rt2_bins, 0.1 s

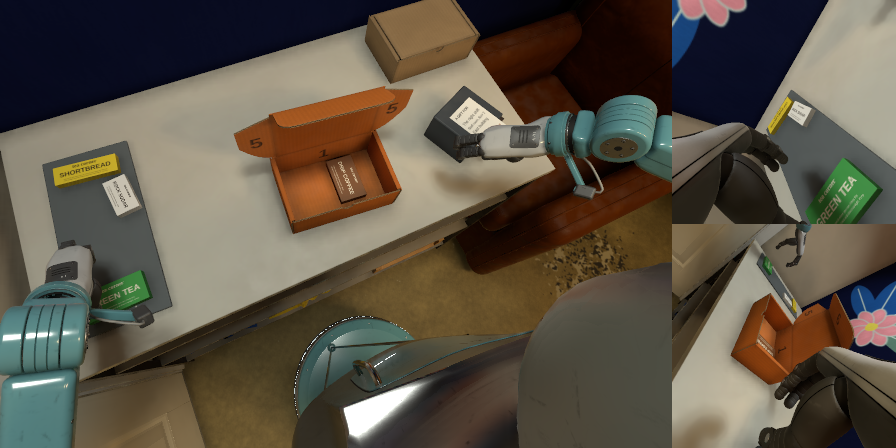R 432 -249 892, 35 -4 -94, 35 93 9, 35, tips 15 22 124, 21 72 126, 4 72 125. L 392 449 860, -2 28 -96, -100 -10 0, 74, tips 15 -2 124, 21 -91 125, 4 -92 125. Base. Camera 207 145 1454, 28 -17 -95, -30 -95 8

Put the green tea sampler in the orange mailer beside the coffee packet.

0 128 128 128 128 128 128 163 128 128 128 128 128 128 128 128 128 127 130 123 129 128 129 58 128 128 128 128 128 128 128 128 128 128 128 128
